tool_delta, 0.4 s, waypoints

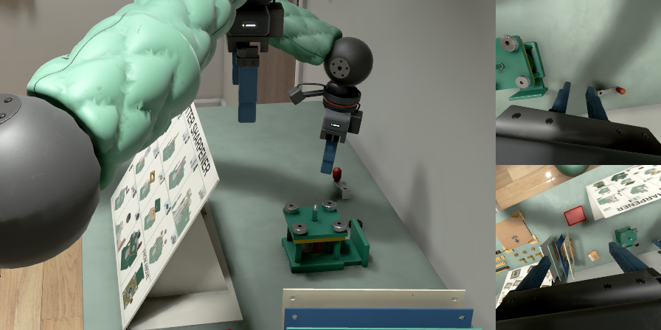R 3 402 960, 0 100 0, -7 0 100, 110. L 169 726 1401, -11 99 3, 19 0 98, 30. Camera 845, 1 46 89, 100 -2 0

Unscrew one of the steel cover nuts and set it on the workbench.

R500500500 L516463485490497605503
